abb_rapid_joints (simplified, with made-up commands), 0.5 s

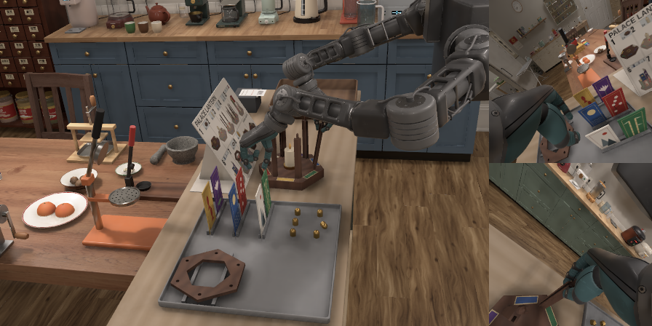R joints 56 36 -69 99 -85 98 66, 416 -109 187, 14 14 -98, -98 17 -11, 3, tips 15 37 125, 24 56 125, 7 55 127, -10 43 56. L joints 79 58 -88 104 52 -60 56, 600 260 250, 0 0 -100, -100 0 0, 15, tips 15 -26 124, 15 -68 125, 6 -43 74, -10 -40 66. Torso joints 514. Base. Camera 435 1578 988, 13 -87 -48, -99 -11 -7
T_ROB_R: MoveAbsJ [56.2,36.3,-68.6,99.1,-84.9,98.5,66.5], v10, fine, tool0;
T_ROB_R: g_MoveTo 3.3;
T_ROB_R: Set_thumb [15.3,36.7,124.7];
T_ROB_R: Set_index [23.8,55.5,125.1];
T_ROB_R: Set_middle [6.7,54.5,126.6];
T_ROB_R: Set_ring [-9.9,42.9,55.7];
T_ROB_L: MoveAbsJ [78.5,58.3,-88.5,104.4,52.1,-59.8,56.2], v10, fine, tool0;
T_ROB_L: g_MoveTo 15.1;
T_ROB_L: Set_thumb [15.0,-25.6,124.4];
T_ROB_L: Set_index [15.3,-68.0,125.1];
T_ROB_L: Set_middle [6.3,-43.3,74.3];
T_ROB_L: Set_ring [-9.9,-40.4,66.0];
Set_torso [514.1];
Set_base [0.0,0.0,0.0];

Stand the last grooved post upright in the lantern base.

T_ROB_R: MoveAbsJ [61.6,27.5,-72.9,83.6,-79.7,104.0,64.6], v150, fine, tool0;
T_ROB_R: g_MoveTo 0.1;
T_ROB_R: Set_thumb [15.7,53.7,118.7];
T_ROB_R: Set_index [22.2,48.1,122.4];
T_ROB_R: Set_middle [5.7,43.6,120.7];
T_ROB_R: Set_ring [-9.9,42.9,55.6];
T_ROB_L: MoveAbsJ [78.7,58.3,-88.4,104.4,52.3,-59.9,56.1], v10, fine, tool0;
T_ROB_L: g_MoveTo 14.8;
T_ROB_L: Set_thumb [15.2,-25.6,124.4];
T_ROB_L: Set_index [15.1,-68.2,125.1];
T_ROB_L: Set_middle [6.6,-43.4,74.4];
T_ROB_L: Set_ring [-9.9,-40.3,65.6];
Set_torso [513.0];
Set_base [0.0,0.1,0.0];
